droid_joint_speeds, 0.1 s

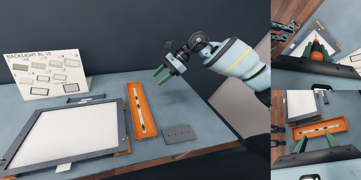R joints 105 53 -68 96 -65 78 133, 522 -190 214, 1 65 -76, 100 0 1, 62. L joints 140 94 -92 126 103 -109 157, 320 446 219, 1 0 -100, 84 54 1, 29. Torso joints 431. Base. Head -10 45. Camera 182 -15 493, 70 -13 -70, -18 -98 0

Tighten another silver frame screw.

[0.00, 0.00, 0.00, -0.01, 0.00, 0.00, -0.01, 0.44, -0.09, 0.17, 0.03, -0.18, -0.16, -0.02, -0.37, 1.00, 0.000, 0.000, 0.000, 0.00, 0.00, 0.00]
